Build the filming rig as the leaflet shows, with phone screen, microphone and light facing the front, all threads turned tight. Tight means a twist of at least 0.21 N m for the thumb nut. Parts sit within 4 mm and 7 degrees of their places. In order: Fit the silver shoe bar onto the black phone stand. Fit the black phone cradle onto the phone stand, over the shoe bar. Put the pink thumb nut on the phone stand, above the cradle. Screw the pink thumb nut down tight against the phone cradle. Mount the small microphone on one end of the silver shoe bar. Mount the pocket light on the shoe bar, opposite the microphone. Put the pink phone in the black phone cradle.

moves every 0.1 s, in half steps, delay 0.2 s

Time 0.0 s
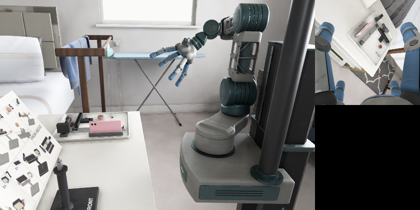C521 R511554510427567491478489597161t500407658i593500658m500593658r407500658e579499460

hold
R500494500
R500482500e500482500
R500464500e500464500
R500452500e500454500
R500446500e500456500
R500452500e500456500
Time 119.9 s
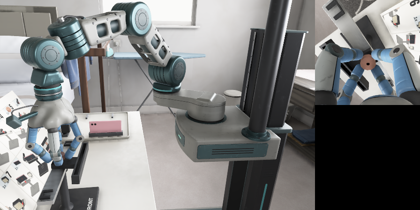C521 R438585381500600501461500592031t500474655i525500657m500524656r476500657e481501435

R500500500498396501500m500497498
R500500500500388500500m500496498e502506503
R501500497500386500500
R501500497500386500500m500496498
R502498499500386500500
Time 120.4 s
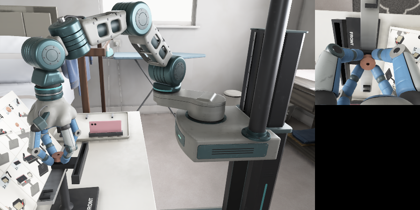C521 R437585381500600500408500539029t500476655i525500657m500524655r476500657e481501435

R502500499500386500500m500496498
R502500499500386500500m500495498e498508501
R502500499500384500500r502500499
R502500499500384500500
R502500499500386500500
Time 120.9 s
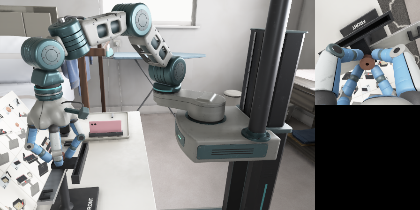C521 R437585381500600500413500451029t500476655i525500657m500523655r475500657e481502436

R502500499500386500500
R500500500500386500500e501504502
R500500500501386502500t500501500r503500499
R500498500501386502500
R502498499500386500500
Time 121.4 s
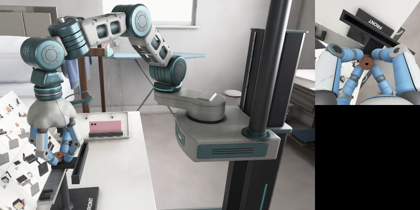C521 R437585381500600500508500400028t500475655i525500657m500522654r476500657e481503436

R500500500500386500500t500502499e498508501
R500500500500386500500
R501500502500386500500
R500500500500410500500t500502499
R500500500500454500500m500497499
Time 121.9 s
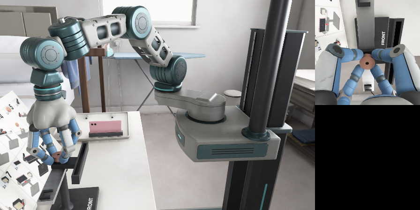C521 R437585381501600500584500446028t500475656i525500657m500522654r476500657e481503436

hold
Rt500503499
hold
Rt500496502i496500501m500505503r499500501
Rm500506503
Ri501500500
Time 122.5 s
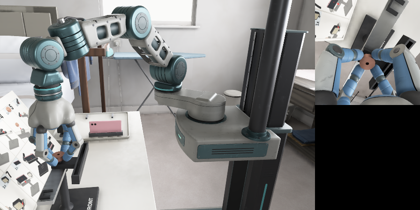C521 R438585381501600500599499483029t500475656i525500657m500522655r476500657e480503436

Rt500505498i490500495m500492497r510500496
R500500500498506501500t500513494i480500489m500480491r521500490
R500500500498524501500t500518491i473500484m500473486r527500484
R500498500500542500500t500514493m500479488
R500498500500554500500t500508496i481500490m500487493r518500490
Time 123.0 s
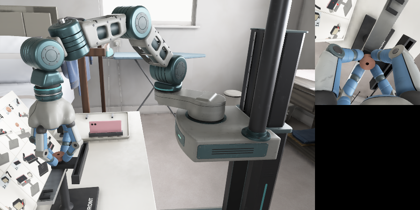C521 R438585381500600500598500479026t500476655i522500657m500521655r478500657e481503436

R500496500500558500500t500508497r518500490
R500496500500558500500t500510495i478500488m500484491r521500488e500502500
R500498500500558500500t500512494i476500486m500481489r524500486
R500498500500558500500t500513494i474500485m500480489r525500486
R500496500500558500500
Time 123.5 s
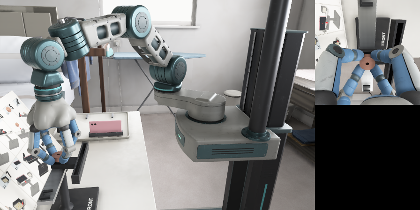C521 R437585381500600500577500436025t500477655i522500656m500520655r479500656e481503436

R501496502500558500500
R501496502500554500500
R503496501500536500500
hold
hold
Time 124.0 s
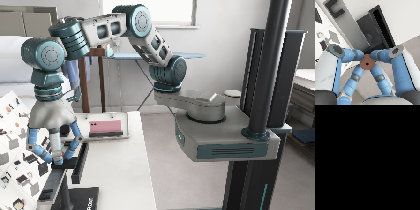C521 R437585381500600500537500407025t500477655i522500656m500520655r479500656e481502436

hold
R503496501502522499500
R503496501502544499500e499508498
R503496501500554500500
R503496501500554500500
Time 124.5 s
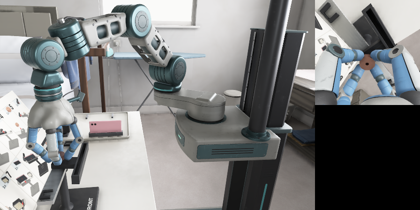C521 R437585381500600500519500402025t500477655i522500656m500520655r479500656e481503436

R503496501500556500500
R503496501500556500500
R503496501500556500500
R503496501500556500500
R503496501500556500500
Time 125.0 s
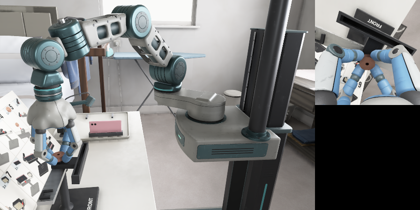C521 R437585381500600500470500405025t500477655i522500656m500520655r479500656e481502436

R504496500499552498500
R504496500499534498500
hold
hold
hold
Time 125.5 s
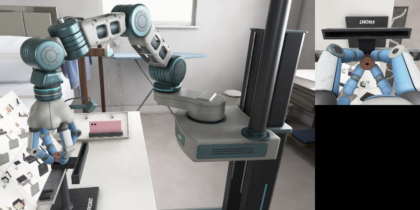C521 R437585381500600500438500421025t500477655i522500656m500520655r479500656e481502436

R504496500502520499500r526500485
R504496500502542499500
R504496500500554500500
R504496500500556500500e500506500
R504496500500556500500
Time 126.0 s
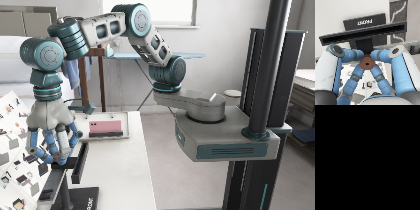C521 R437585381500600500424500435024t500477655i522500656m500520655r479500656e480502435

R503496498500556500500
R503496498500556500500
R503496498500556500500
R503496498500554500500
R503496498499550498500
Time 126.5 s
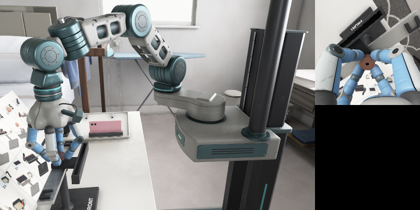C521 R437585381500600500402500481024t500477655i522500656m500520655r479500656e481502436

R503496498499532498500
R503496498500514500500
hold
hold
R503496498500520500500
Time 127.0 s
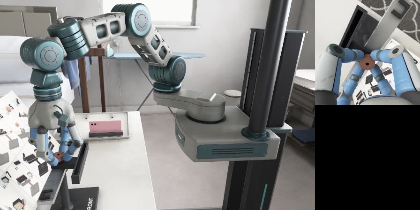C521 R437585381500600501401500511024t500477655i522500656m500520655r479500656e481502435

R503496498500542500500
R503496498500554500500
R503496498498556501500
R502496496498556501500
R502496496499554498500
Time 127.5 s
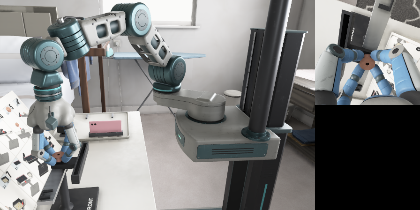C521 R437585381500600500410500544024t500477655i522500656m500520655r479500656e481501435

R502496496499554498500e498504501
R502496496500556500500
R502496496500556500500
R502496496500552500500
R502496496498532501500t500511495
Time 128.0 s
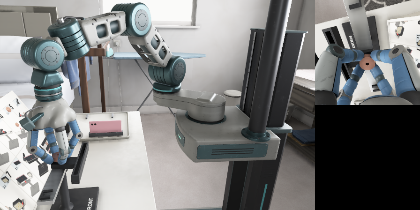C521 R437585381500600500439500579024t500477655i522500656m500520655r479500656e481501435

R502496496498512501500
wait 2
Rt500509496i480500489m500485492r520500489
Rt500503499i493500497m500495498r507500497
R502496496500496500500t500499500i501500500m500501500r499500500
R502496496500494500500t500498500i502500500m500502500r498500500
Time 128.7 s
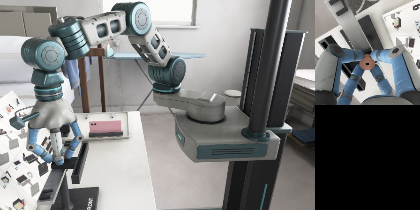C521 R437585381500600500456500590025t500477655i522500656m500521655r479500656e481501436

R501498497500486500500
R501498497500474500500m500499499
R500500500500440500500t500502500
R500500500500406500500t500502500m500497499e498508501
R500500500500390500500i499500500
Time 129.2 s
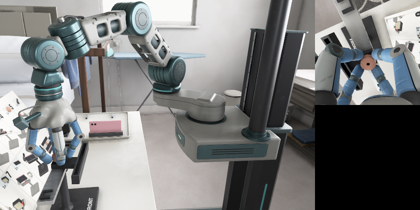C521 R438585381500600500443500583031t500475655i525500657m500525656r476500656e481501435

R502500499500386500500m500496499
R501500497500386500500i499500499m500496498
R501500497500386500500r501500499
R502500499500386500500m500496498e501508502
R502500499500386500500m500496498r502500499
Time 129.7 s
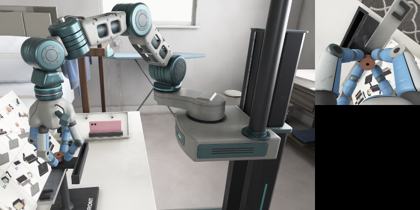C521 R437585381500600500401500489029t500476655i524500656m500524655r476500657e481501436

R502498499500386500500m500495498
R502498499500386500500
R502500499500384500500t500501499
R502500499500384500500r503500499
R502500499500386500500m500495498e501506502
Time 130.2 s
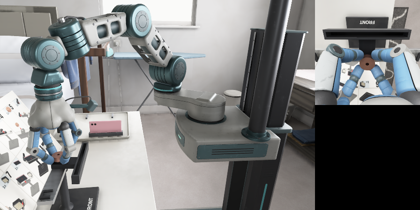C521 R437585381500600500448500414028t500476655i524500656m500523655r476500656e481502436

R502500499500386500500
R502498499500386500500
R502498499501386502500
R502500499501386502500t500502499
R500500500500386500500r503500499e502504503
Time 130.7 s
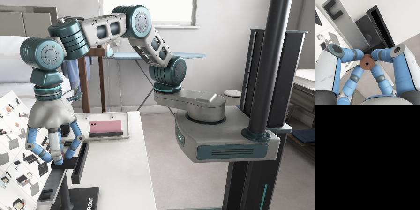C521 R437585381500600500555500417028t500476655i524500656m500522655r476500656e481503436

R500500500500386500500t500503499
R500498500500394500500
R500500500500432500500i500500501r503500500
R500500500500472500500
Rt500503500
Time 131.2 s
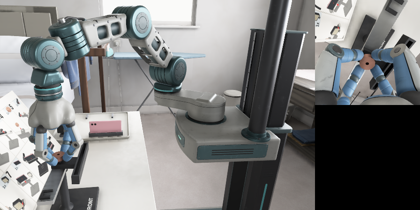C521 R437585381500600500600500491027t500476655i525500656m500522655r477500656e481503436

Rt500504499i499500500
Rm500497498
Rt500495502i496500501m500505502r499500501
Rr498500501
R500500500500502500500t500500501i496500498m500499500r505500498
Rt500509497i485500492m500487495r516500493
R499500498500514500500t500517492i476500485m500476488r526500486
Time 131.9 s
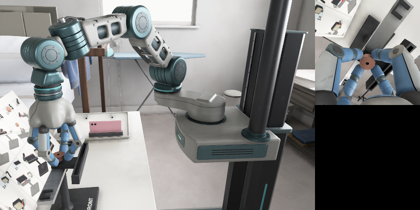C521 R438585381500600500600500493034t500472657i523500658m500526656r476500657e481503436

R500500500500534500500t500513493i477500487m500481490r523500487
R500498500500550500500t500508496i482500491m500487494r518500491
R500498500500556500500e499506503
R500498500500558500500t500509496i481500490m500486493r519500490
R500498500500558500500t500511495i478500488m500483491r521500488
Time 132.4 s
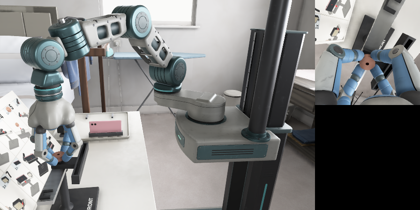C521 R437585381500600500595500468025t500477655i522500657m500521655r479500656e481503436

R502498499500558500500t500512494i476500486m500481489r524500486
R502498499500558500500t500513494i475500485m500479489r525500485
R500498500500558500500m500480489
R500498500500558500500
R501498502500546500500
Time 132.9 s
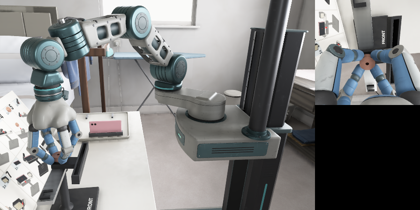C521 R437585381500600500570500428025t500477655i522500656m500520654r479500656e481503436

R503498501500524500500
hold
hold
R503498501500520500500
R503498501500544500500
